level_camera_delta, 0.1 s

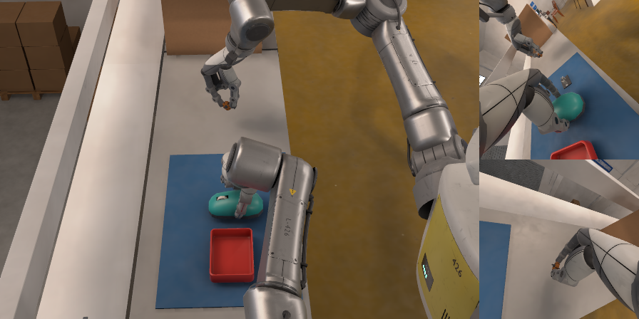R -38 824 1085, 19 97 -12, -81 23 54, 7, tips 16 35 134, 17 68 135, 7 48 70, -11 45 62. L -9 857 811, -15 99 2, 9 3 -100, 33, tips 13 -16 134, 18 -80 135, 7 -48 68, -12 -47 60. Camera 891, -1 68 73, 100 1 0

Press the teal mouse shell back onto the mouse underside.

R500500500500500500493t500506498i500495498m500500500r500500500 L500497500500500500485t503468493i502531491m500500500r500501500
